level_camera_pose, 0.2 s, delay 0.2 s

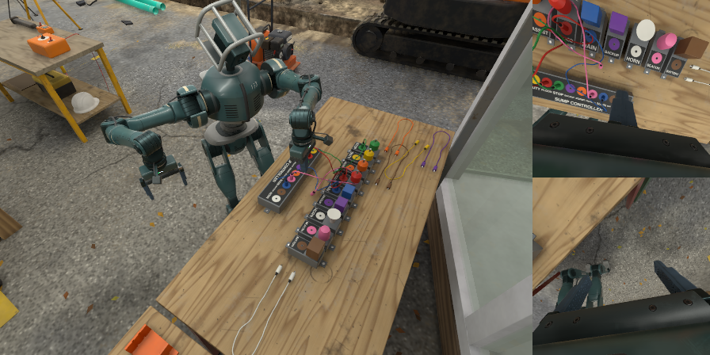R -376 753 646, 0 100 0, -86 0 -50, 110. L 104 745 719, 10 99 -5, -49 0 -87, 0. Base. Camera 988, -3 74 67, 100 4 0
R406688412500600500414500450110 L526686430510599495451500413000 B500500500

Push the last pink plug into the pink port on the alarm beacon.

L527686431513599493445501417025
